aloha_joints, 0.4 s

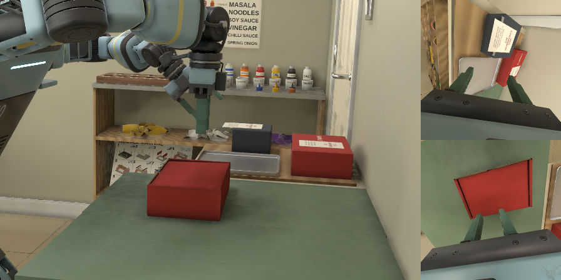R joints 142 11 -107 75 114 -84 58, 565 -39 972, -1 0 -100, -2 100 0, 36. L joints 117 88 -85 129 58 -59 -40, 514 406 947, 70 0 -71, 71 1 70, 75. Torso joints 357. Base. Camera 735 -1217 1192, -13 97 -20, 99 14 4
[2.037, 1.533, -1.480, 2.246, 1.012, -1.029, -0.690, 0.68, 2.472, 0.197, -1.863, 1.306, 1.984, -1.471, 1.014, 0.33, 0.357, 0.000, 0.000, 0.000]

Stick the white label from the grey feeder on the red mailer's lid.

[2.029, 1.785, -1.639, 2.164, 0.926, -0.616, -0.841, 0.73, 2.469, 0.197, -1.864, 1.305, 1.982, -1.470, 1.012, 0.33, 0.358, 0.000, 0.000, 0.000]
